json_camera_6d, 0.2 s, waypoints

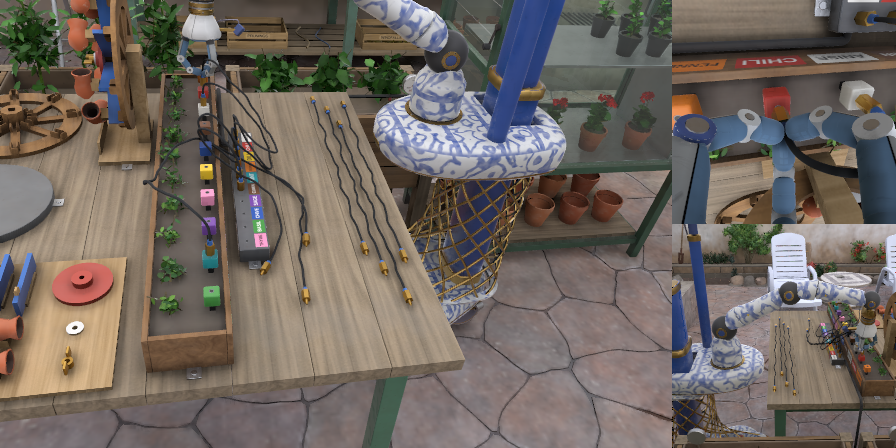R -336 -375 1456, -9 88 48, -32 43 -85, 4, tips 0 -9 131, 10 5 133, -8 5 132. Base. Camera 805, 9 -77 -63
{"arm": {"position": [-0.336, -0.375, 1.456], "rotation": [0.945, 0.226, -0.239, -0.316, 0.428, -0.847], "gripper": 0.004, "thumb": [0.000, -0.009, 0.131], "index": [0.010, 0.005, 0.133], "middle": [-0.008, 0.005, 0.132]}, "base": [0.000, 0.000, 0.000]}

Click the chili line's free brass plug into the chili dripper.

{"arm": {"position": [-0.337, -0.368, 1.461], "rotation": [0.944, 0.225, -0.239, -0.317, 0.428, -0.846], "gripper": 0.005, "thumb": [0.000, 0.007, 0.118], "index": [-0.014, -0.007, 0.110], "middle": [0.014, -0.008, 0.110]}, "base": [0.000, 0.000, 0.000]}
